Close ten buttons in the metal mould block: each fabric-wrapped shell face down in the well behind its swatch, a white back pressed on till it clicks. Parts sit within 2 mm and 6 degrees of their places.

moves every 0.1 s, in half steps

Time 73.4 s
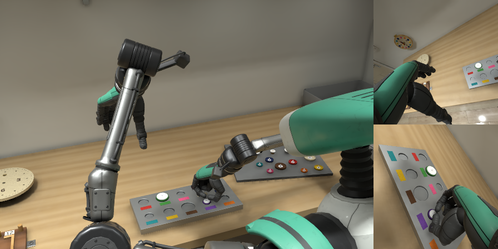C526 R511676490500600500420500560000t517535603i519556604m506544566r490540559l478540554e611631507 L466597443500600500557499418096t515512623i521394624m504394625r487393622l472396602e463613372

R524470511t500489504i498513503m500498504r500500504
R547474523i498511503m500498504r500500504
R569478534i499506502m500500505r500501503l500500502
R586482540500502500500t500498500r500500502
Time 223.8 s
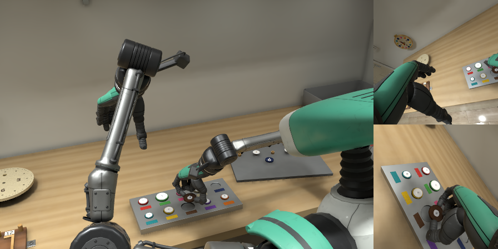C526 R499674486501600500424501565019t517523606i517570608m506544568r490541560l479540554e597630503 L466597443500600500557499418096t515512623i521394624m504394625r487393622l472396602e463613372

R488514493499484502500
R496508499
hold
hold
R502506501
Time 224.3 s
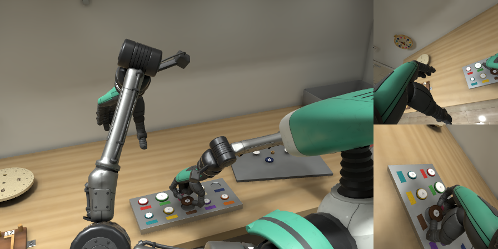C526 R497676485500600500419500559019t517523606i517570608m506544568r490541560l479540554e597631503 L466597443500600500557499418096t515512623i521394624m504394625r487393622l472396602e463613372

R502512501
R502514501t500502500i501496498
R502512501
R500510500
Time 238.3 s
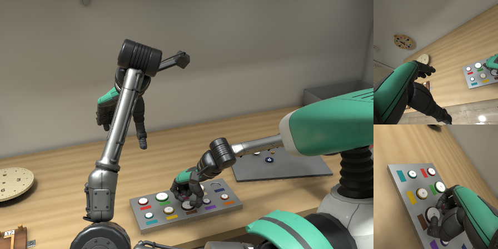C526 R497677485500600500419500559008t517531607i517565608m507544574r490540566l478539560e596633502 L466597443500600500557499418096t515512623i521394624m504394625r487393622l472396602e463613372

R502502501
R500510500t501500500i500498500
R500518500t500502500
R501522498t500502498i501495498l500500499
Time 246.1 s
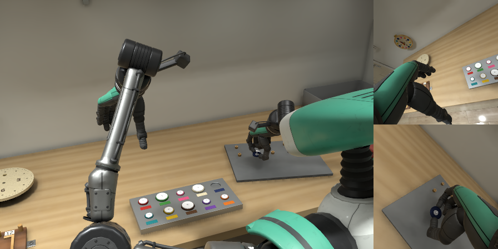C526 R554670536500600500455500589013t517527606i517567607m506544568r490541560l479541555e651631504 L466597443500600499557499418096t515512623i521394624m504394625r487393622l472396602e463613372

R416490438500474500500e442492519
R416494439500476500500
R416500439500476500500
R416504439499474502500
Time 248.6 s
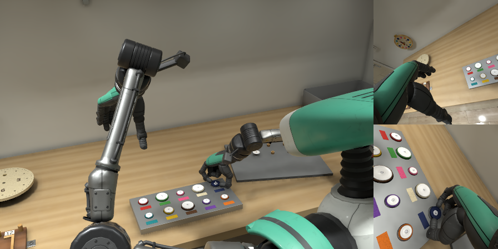C526 R519679511500600500419500559015t517526606i518568607m506544567r490541560l479541555e624635508 L466597443500600500557499418096t515512623i521394624m504394625r487393622l472396602e463613372

Rt499495500i499506500m500500501r500500501l500500501
Rt499495500i498507500m500499504r500499503l500500502
Ri498506500m500499505r500498503
Ri498504501m500500505r500499503l500500502
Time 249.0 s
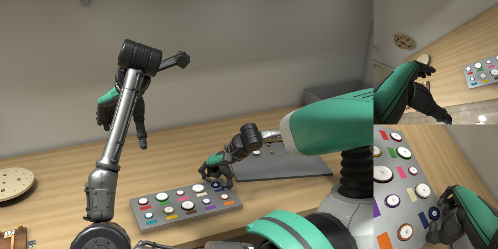C526 R519679511500600500419500559024t516520606i516574607m506543571r490540563l478540556e624635508 L466597443500600500557499418096t515512623i521394624m504394625r487393622l472396602e463613372

Ri499503501
Rm500500502r500500502l500500502
Rm500500501
Ri499501501r500500502l501499502
hold
R500500500t501502500i500499501
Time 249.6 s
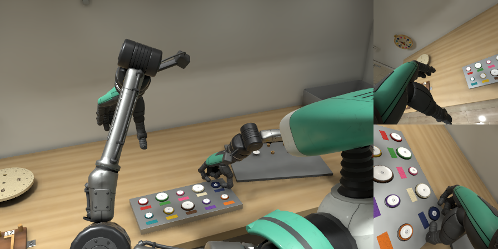C526 R519679511500600500419500559024t516520606i516575607m506543574r490540566l479540559e624635508 L466597443500600500557499418096t515512623i521394624m504394625r487393622l472396602e463613372

R500494500t500501500i500499500
R500486500t500502500i500497500m500500498r500500498l500500498
R500480500m500500497r500500497
R502476501i500498499m500500497l500500497
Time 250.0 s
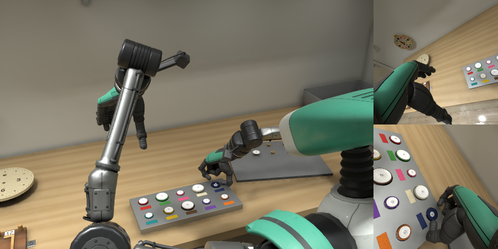C526 R519677511500600500419500559021t516522606i517573607m506544572r491540565l479540558e624634508 L466597443500600499557499418096t515512623i521394624m504394625r487393622l472396602e463613372

R511472510i500500501m500500502r500500502l500499501
R523470525500502500500t500501500i500498500m500500502r499501501l500500501
R539474546i500499500m500500503r499501502l500500502
R552478562500504500500t500502499i500498499m500500501r500501500
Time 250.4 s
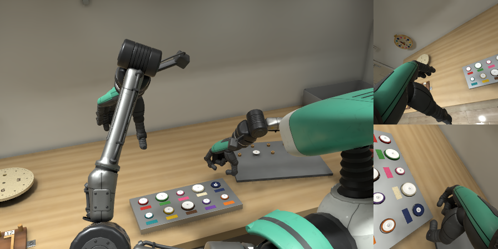C526 R526671519500600500420500560019t516523606i517571607m506543574r490540566l479539559e629632508 L466597443500600500557499418096t515512623i521394624m504394625r487393622l472396602e463613372

R561484573500504500500t501500500i500500501r500500501
R565490579500504500500i500500501
R569494580500504500500
R569498580500504500500
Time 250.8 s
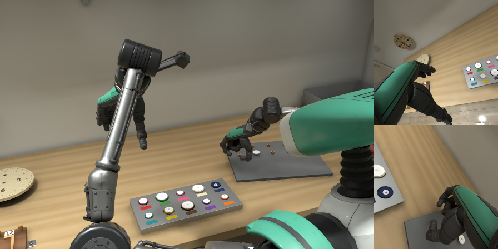C526 R540669535500600500422500563019t517523606i517571608m506543574r490540566l479539559e640632507 L466597443500600500557499418096t515512623i521394624m504394625r487393622l472396602e463613372

R569504580500504500500e545496489
R567508580500504500500
R562512576500504500500
R554516567502504501500
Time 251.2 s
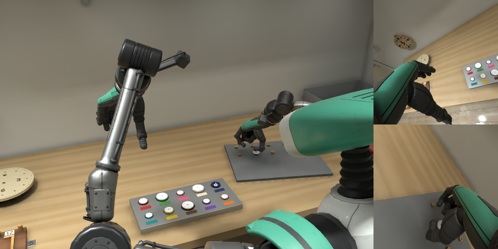C526 R553671552500600500424500565019t517523606i517571608m506543574r490540566l479539559e649632505 L466597443500600500557499418096t515512623i521394624m504394625r487393622l472396602e463613372

R545522552502506501500
R535522538
R522520523500504500500
R509516512
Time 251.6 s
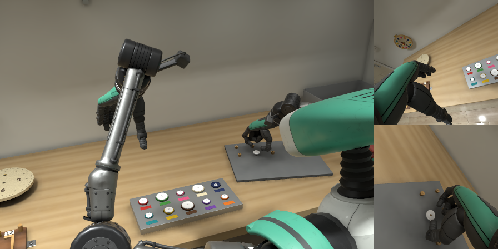C526 R560676560500600500426500567019t517523606i517571608m506543574r490540566l479539559e652633503 L466597443500600500557499418096t515512623i521394624m504394625r487393622l472396602e463613372

R501510503
hold
hold
hold
R499500497
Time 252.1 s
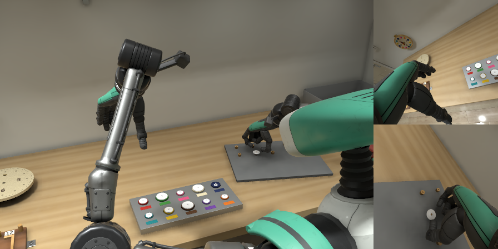C526 R560677560500600500426500567019t517523606i517571608m506543574r490540566l479539559e652634503 L466597443500600500557499418096t515512623i521394624m504394625r487393622l472396602e463613372

R498504495
R499510496
R501514498
R500514500
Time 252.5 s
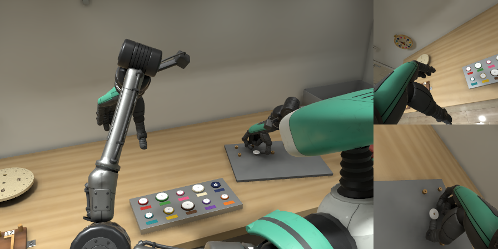C526 R559679559500600500426500567019t517523606i517571608m506543574r490540566l479539559e652634503 L466597443500600500557499418096t515512623i521394624m504394625r487393622l472396602e463613372

R500510500
R500506500
hold
hold
Rt500503500i501497499
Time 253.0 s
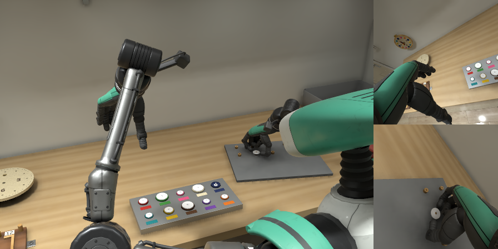C526 R559680559500600500426500567019t517523606i517571608m506543574r490540566l479539559e652635503 L466597443500600500557499418096t515512623i521394624m504394625r487393622l472396602e463613372

Rt500505500i501494499
Ri500495500
Ri500495500
Rt500502500i500495500
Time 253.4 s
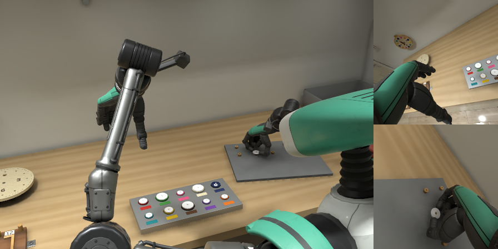C526 R559680559500600500426500567012t517528606i517565608m506543574r490540566l479539559e652635503 L466597443500600500557499418096t515512623i521394624m504394625r487393622l472396602e463613372

Ri500495500
Rt500499499i500499499
Rt500501499i500498499m500500497r500500497l500500498
hold
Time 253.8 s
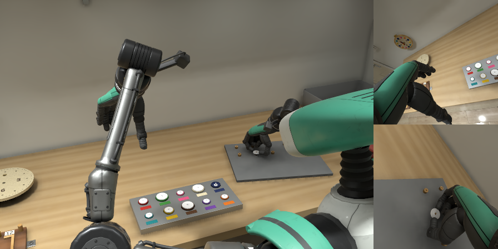C526 R559680559500600500426500567011t517527606i518563608m506543573r490540565l479539559e652635503 L466597443500600500557499418096t515512623i521394624m504394625r487393622l472396602e463613372

Rt500503500i500497499m500500497r500500497l501500497
Rm500500497r500500497
Ri501496499m500500497r500500497l501501498
Rm500500497l500501498
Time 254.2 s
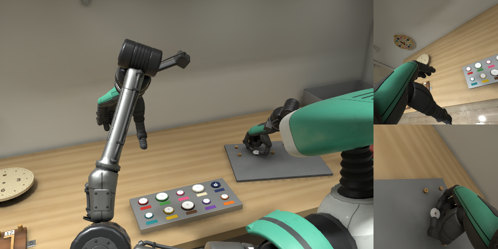C526 R559680559500600500426500567010t517529607i518563608m506544569r490540562l479539556e652635503 L466597443500600500557499418096t515512623i521394624m504394625r487393622l472396602e463613372

Rr500501498
R500496500
R500488500
R500482500
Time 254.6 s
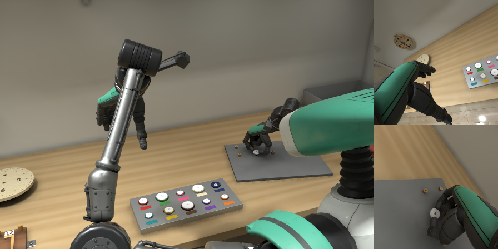C526 R559679559500600500426500567009t517529607i518563608m506544567r490541560l479540554e652634503 L466597443500600499557499418096t515512623i521394624m504394625r487393622l472396602e463613372

R499476497
R491472488
R479468475500498500500
R463472457
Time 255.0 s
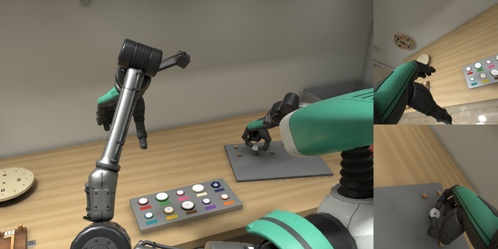C526 R557673557500600500426500567009t517529607i518563608m506543567r490541560l479540554e651633504 L466597443500600500557499418096t515512623i521394624m504394625r487393622l472396602e463613372

R450476439500496500500
R439484427500496500500e473488509
R434488423498496499500
R433492420498496499500
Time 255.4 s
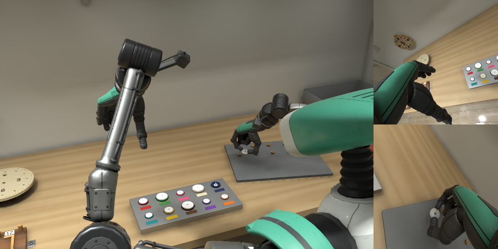C526 R545669542500600500424500565009t517529607i518563608m506543567r490541560l479540554e646631506 L466597443500600500557500418096t515512623i521394624m504394625r487393622l472396602e463613372

R433498420500496500500
R433502420500496500500
R433504420500496500500
R438508424500494500500
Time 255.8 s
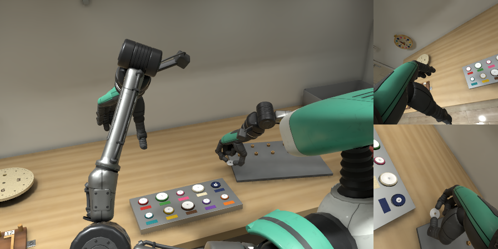C526 R530670525500600500422500563009t517529607i518563608m506543567r490541560l479540554e635631508 L466597443500600499557499418096t515512623i521394624m504394625r487393622l472396602e463613372

R444512433
R456518446500496500500t501502498m500501499r500501499l500500499
R466520458500496500500
R479518475
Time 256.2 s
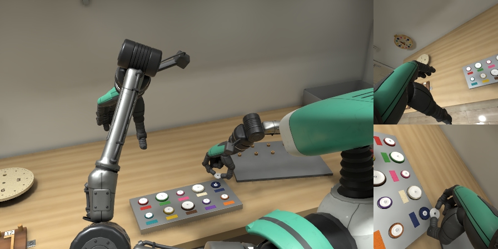C526 R520673513500600500420500560010t518529607i518563608m506544566r490542559l478540554e625632508 L466597443500600499557499418096t515512623i521394624m504394625r487393622l472396602e463613372

R490516488500498500500
hold
hold
hold
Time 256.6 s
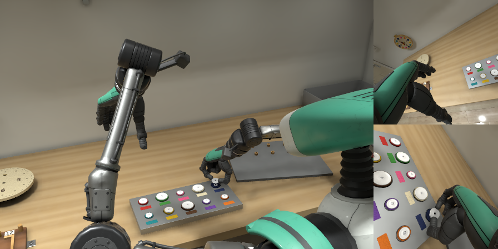C526 R519675511500600501419500559010t518529607i518563608m506544566r490542559l478540553e623633508 L466597443500600500557499418096t515512623i521394624m504394625r487393622l472396602e463613372

R501504498
R501508498
R502510501
R502510501
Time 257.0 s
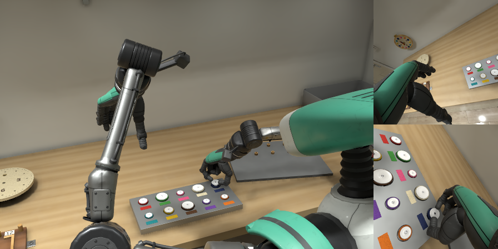C526 R519677511500600500419500559010t518529607i518563608m506544566r490542559l478540553e624634508 L466597443500600500557499418096t515512623i521394624m504394625r487393622l472396602e463613372

R500510500
R500506500
R500504500
hold
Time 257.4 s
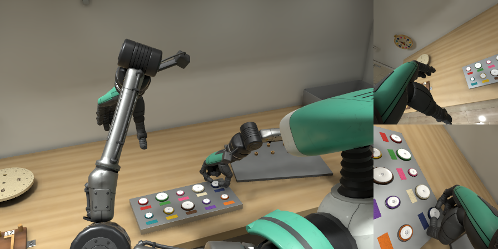C526 R519678511500600501419500559010t518529607i518563608m506544566r490542559l478540553e624635508 L466597443500600500557499418096t515512623i521394624m504394625r487393622l472396602e463613372

hold
Ri500497499
Rt500501500i500499500
Rt500499500i500501500
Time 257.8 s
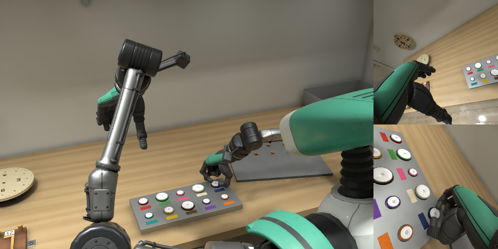C526 R519678511500600501419500559010t518529607i518563608m506544566r490542559l478540553e624635508 L466597443500600500557499418096t515512623i521394624m504394625r487393622l472396602e463613372

Rt500498500
Rt500497500i500502500
Rt500497500i500503500
Rt500497500i500504500
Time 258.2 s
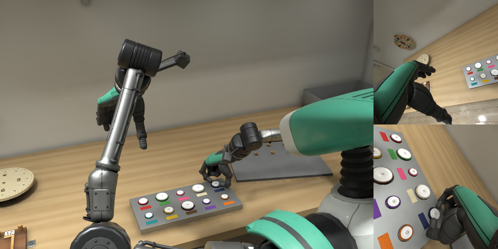C526 R519679511500600500419500559015t518526607i518566608m506544566r490542559l478540553e624635508 L466597443500600500557499418096t515512623i521394624m504394625r487393622l472396602e463613371

Rt499497500i499504500
R500498500t499501500i499500500m500499508r500498507l501499506
R500494500t499505499i500495499m500499507
R500490500t500502500i500498500m500500506l500499505
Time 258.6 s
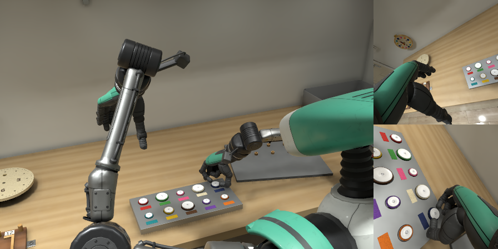C526 R519678511500600500419500559012t517527606i518565607m506543573r490540565l479539559e624635508 L466597443500600500557499418096t515512623i521394624m504394625r487393622l472396602e463613372

R500492500t500505500i500495500
R500494500t500503500i500495500
Rt500503500
R501500498t500503500
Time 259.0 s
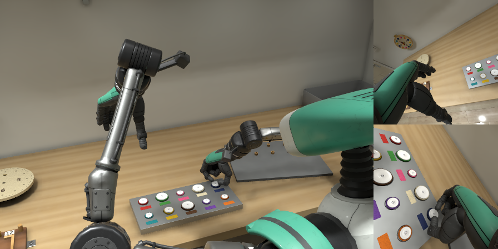C526 R519677511500600500419500559007t517530606i518561608m506544574r490540566l478539560e623634508 L466597443500600500557499418096t515512623i521394624m504394625r487393622l472396602e463613372

R501506498t500503500i500499500
R500514500t500503500
R500518500t501504497i501494497m500500499r500501499l500500499
R502526501498500499500t501509495i502489495m500500497r500500497l501500497
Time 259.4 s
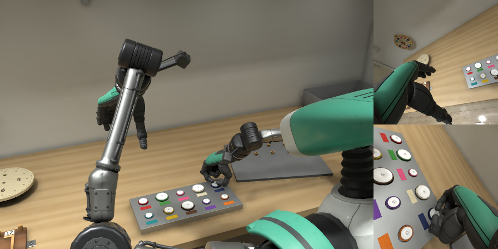C526 R519679511499600501419499559000t517535604i519557605m507544573r490540565l478539559e624635508 L466597442500600500557500418096t515512623i521394624m504394625r487393622l472396602e463613371

R502532501t501511495i502488495
R502536501t501507498i501493498m500500497r500500497l501501497
R502538501t501502502i500499503m500500497r500500497l501501497
R502540501t501497504i499503505m500500497r500500497
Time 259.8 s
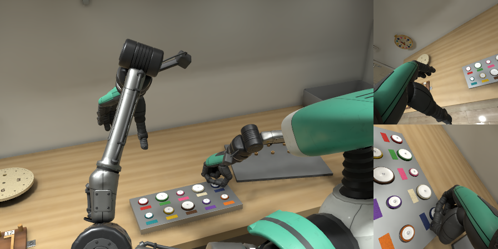C526 R519680511498600501419498559000t517539601i520551602m507544569r490540561l479540555e624636508 L467597442500600500557500418096t515512623i521394624m504394625r487393622l472396602e463613371

R502540501t500494505i498506506m500500497r500500497l500500498
Rr499501499l499501499
Rt500495506m500500502r499501502l500500502
Ri498506507m500500503r500501503
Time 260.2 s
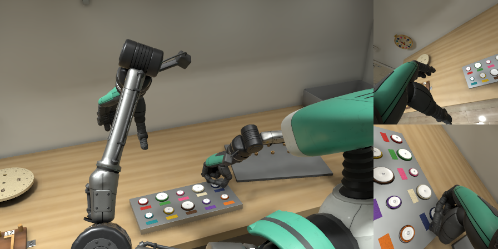C526 R519680511498600501419498559000t517538600i520551601m507544568r490541561l479540555e624636508 L467597442500600500557500418096t515512623i521394624m504394625r487393622l472396602e463613371

R504540501t500498505i498504506
R502544501i499504506m500500499r500501499l500500499
R502546501
Rt500497505
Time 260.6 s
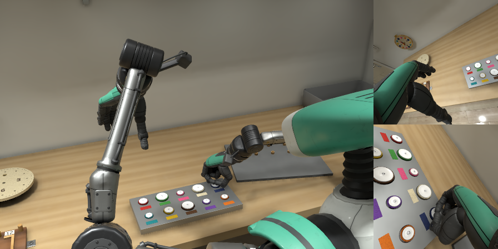C526 R519680511498600501419497559000t517538600i520551601m507544568r490542561l478540555e624636508 L467597442500600500557500418096t515512623i521394624m504394625r487393622l472396602e463613371

Ri498505506
R502546501t500496506m500500501r500500501l501500501
Rt500495506r500499501
Ri498505507m500500502r500499502l500500502
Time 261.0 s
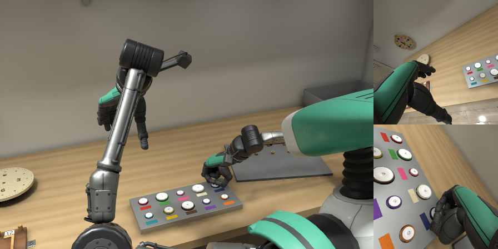C526 R519680511498600501419497559000t517538600i520551601m507544569r490541562l479540556e624636508 L467597442500600500557500418096t515512623i521394624m504394625r487393622l472396602e463613371

hold
R502546501t500496506
R502550501t500497506i498504507l501500500
R502552501i499504506m500500499r500501498l501500499
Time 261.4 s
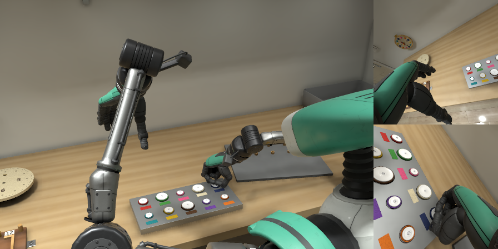C526 R519680511498600501419497559000t517538600i520551600m507544570r490541563l479540557e624636508 L467597442500600500557500418096t515512623i521394624m504394625r487393622l472396602e463613371

Rm500500498l500500498
hold
R502552501i498504507l500500499
hold
Rl501500500
Rm499500501
R502550501i499504506r500500501l500500501
R502538501t500495506i498506506m500500502l500500502
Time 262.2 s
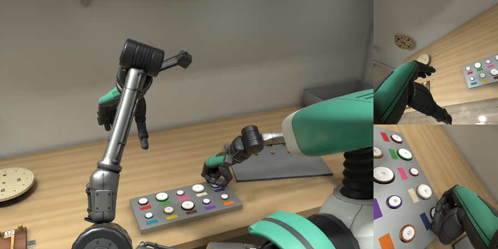C526 R519680511498600501419497559000t517538600i520551600m506544569r490541561l479540555e624636508 L467597442500600500557500418096t515512623i521394624m504394625r487393622l472396602e463613371

R502524501t500493507i498509507m500500502r500500502
R502506501t500492507i497512508m500500502r500500502l500500502
R502492501m500500502r500500502l500500502
R502482501t500487505i497517505m500500502r500500502
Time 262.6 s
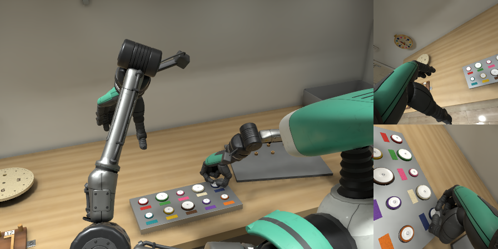C526 R519679511500600500419500559003t517533605i518560606m506544572r490541564l478540558e623635508 L466597443500600500557499418096t515512623i521394624m504394625r487393622l472396602e463613372

R502474501t499481502i497521502m500500502e500480500
R503462499t498484502i497518501m500500502r500499501l500499501
R503450499t498485509i499514509r500499501
R505434498t499488514i499512517l501499501
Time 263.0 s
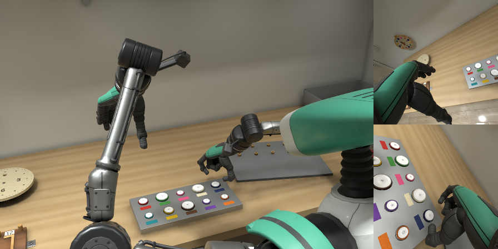C526 R519671511500600500419500559035t516513611i515583612m506543574r490541565l478539559e624631508 L466597443500600500557500418096t515512623i521394624m504394625r487393622l472396602e463613371

R508418496t500485514i500510514
R518406492t501483507i501513505
R528404489t501484501i501513499
R538416482t500490499
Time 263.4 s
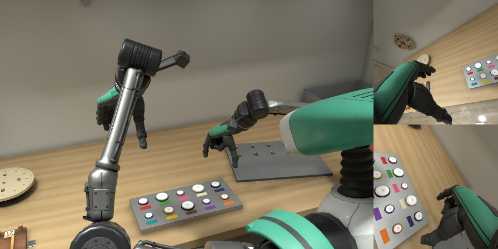C526 R523651509500600500420500559065t516493624i515601625m506543574r490540566l479539560e625623508 L466597443500600500557500418096t515512623i521394624m504394625r487393622l472396602e463613371

R546434478t499495499
R551462478
R545488480
R530506488
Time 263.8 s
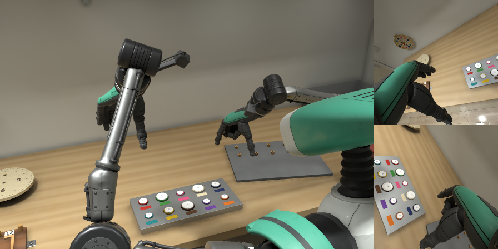C526 R532642505500600500420500559071t515488623i515605624m506543574r490540566l479539560e633620507 L466597443500600500557500418096t515512623i521394624m504394625r487393622l472396602e463613371

R515512493
R505510498
R500506500
hold
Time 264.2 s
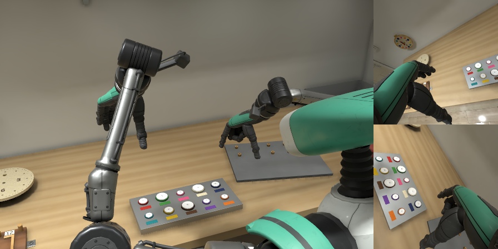C526 R535643504500600500420500559072t515488623i515605624m506543574r490540566l479539560e635621507 L466597443500600500557499418096t515512623i521394624m504394625r487393622l472396602e463613371

hold
hold
hold
hold
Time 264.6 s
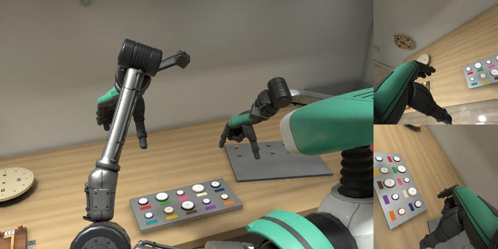C526 R535644504500600500420500559072t515488623i515605624m506543574r490540566l479539560e635621507 L466597443500600500557500418096t515512623i521394624m504394625r487393622l472396602e463613371

hold
hold
hold
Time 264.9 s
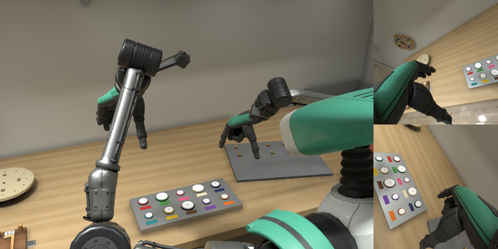C526 R535644504500600500420500559072t515488623i515605624m506543574r490540566l479539560e635621507 L466597443500600500557499418096t515512623i521394624m504394625r487393622l472396602e463613371

hold
hold
hold
hold
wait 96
done
